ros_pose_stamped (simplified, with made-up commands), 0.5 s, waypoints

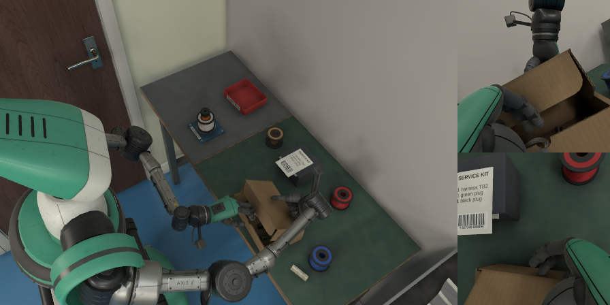R 614 -112 94, -47 68 -56, 71 -9 -69, 69, tips 15 4 124, 24 89 125, 5 86 125, -10 40 66, -22 39 60. L 473 -115 82, 60 -21 -77, -79 0 -61, 26, tips 15 -27 125, 24 -67 126, 7 -69 126, -10 -40 65, -22 -39 59. Base. Camera 154 -591 1235, 28 52 -81, 89 -46 1
right_pose: {position: {x: 0.6144, y: -0.1119, z: 0.0942}, orientation: {x: -0.737, y: -0.489, z: 0.007, w: 0.466}}
right_gripper: {position: 0.0688}
right_thumb: {thumb_x: 0.0154, thumb_y: 0.0037, thumb_z: 0.1241}
right_index: {index_x: 0.0237, index_y: 0.0889, index_z: 0.1251}
right_middle: {middle_x: 0.0052, middle_y: 0.0862, middle_z: 0.1248}
right_ring: {ring_x: -0.0100, ring_y: 0.0404, ring_z: 0.0659}
right_little: {little_x: -0.0216, little_y: 0.0388, little_z: 0.0599}
left_pose: {position: {x: 0.4735, y: -0.1148, z: 0.0825}, orientation: {x: -0.640, y: 0.691, z: -0.298, w: 0.155}}
left_gripper: {position: 0.0258}
left_thumb: {thumb_x: 0.0154, thumb_y: -0.0270, thumb_z: 0.1246}
left_index: {index_x: 0.0241, index_y: -0.0667, index_z: 0.1257}
left_middle: {middle_x: 0.0068, middle_y: -0.0689, middle_z: 0.1260}
left_ring: {ring_x: -0.0101, ring_y: -0.0397, ring_z: 0.0654}
left_little: {little_x: -0.0217, little_y: -0.0388, little_z: 0.0592}
base: {forward: 0.0000, left: 0.0000, turn_left: 0.000}

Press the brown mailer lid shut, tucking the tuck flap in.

right_pose: {position: {x: 0.6051, y: -0.1112, z: 0.0867}, orientation: {x: -0.736, y: -0.546, z: -0.080, w: 0.392}}
right_gripper: {position: 0.0669}
right_thumb: {thumb_x: 0.0144, thumb_y: 0.0040, thumb_z: 0.1246}
right_index: {index_x: 0.0237, index_y: 0.0890, index_z: 0.1255}
right_middle: {middle_x: 0.0068, middle_y: 0.0845, middle_z: 0.1251}
right_ring: {ring_x: -0.0100, ring_y: 0.0405, ring_z: 0.0656}
right_little: {little_x: -0.0214, little_y: 0.0388, little_z: 0.0600}
left_pose: {position: {x: 0.4688, y: -0.1150, z: 0.0785}, orientation: {x: -0.641, y: 0.691, z: -0.296, w: 0.153}}
left_gripper: {position: 0.0254}
left_thumb: {thumb_x: 0.0164, thumb_y: -0.0260, thumb_z: 0.1245}
left_index: {index_x: 0.0234, index_y: -0.0675, index_z: 0.1257}
left_middle: {middle_x: 0.0058, middle_y: -0.0663, middle_z: 0.1254}
left_ring: {ring_x: -0.0101, ring_y: -0.0397, ring_z: 0.0655}
left_little: {little_x: -0.0215, little_y: -0.0388, little_z: 0.0593}
base: {forward: 0.0000, left: -0.0003, turn_left: 0.000}
